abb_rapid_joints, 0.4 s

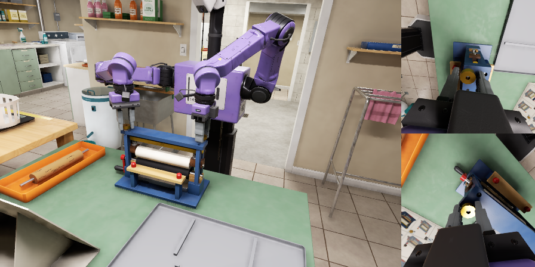R joints 96 41 99 96 -38 -129 -130, 511 -163 237, 0 0 -100, -79 61 0, 29. L joints 156 11 29 106 -5 -70 143, 461 117 235, 0 0 -100, 100 -4 0, 37. Torso joints 724. Base. Camera 1193 381 586, -86 -32 -40, -37 93 6
T_ROB_R: MoveAbsJ [96.0,41.2,99.3,96.5,-37.8,-128.8,-129.6], vmax, fine, tool0;
T_ROB_R: g_MoveTo 28.8;
T_ROB_L: MoveAbsJ [156.0,11.0,28.9,106.2,-4.7,-69.5,142.9], vmax, fine, tool0;
T_ROB_L: g_MoveTo 37.1;
Set_torso [724.4];
Set_base [0.0,0.0,0.0];

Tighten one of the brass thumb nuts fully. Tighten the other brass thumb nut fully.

T_ROB_R: MoveAbsJ [105.7,41.7,87.1,96.3,-37.3,-118.8,-83.0], vmax, fine, tool0;
T_ROB_R: g_MoveTo 19.1;
T_ROB_L: MoveAbsJ [147.3,23.0,40.5,106.2,-18.9,-78.1,102.5], vmax, fine, tool0;
T_ROB_L: g_MoveTo 19.0;
